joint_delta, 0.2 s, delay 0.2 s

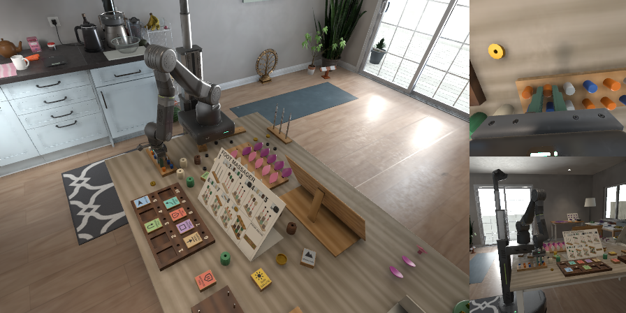R joints 63 54 109 0 17 26, 171 -365 40, 0 0 -100, -100 0 0, 18. Torso joints 532. Base. Camera 1301 -629 1042, -63 42 -65, 53 84 3

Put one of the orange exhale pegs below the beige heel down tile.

R495463505499533505482 B500500500
